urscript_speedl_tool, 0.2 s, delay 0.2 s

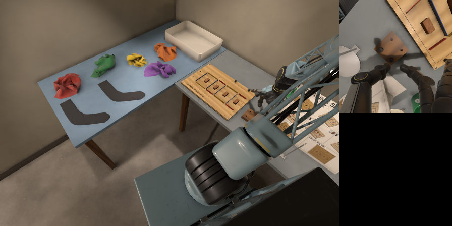R 570 827 591, 1 100 4, 3 -4 100, 22, tips 0 -24 176, 30 124 157, 0 21 178, -30 125 157. Base. Head -25 56. Camera 923, 0 83 56, 100 0 0

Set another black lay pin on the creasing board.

speedl(in_tool([-0.001, -0.004, 0.023, 0.00, 0.00, 0.00]), a=5)
rq_move(217)
set_thumb([0.000, 0.000, 0.000])
set_index([0.000, 0.000, 0.000])
set_middle([0.000, 0.000, 0.000])
set_ring([0.000, 0.000, 0.000])
set_base([0.000, 0.000, 0.00])
set_head([0.00, 0.00])
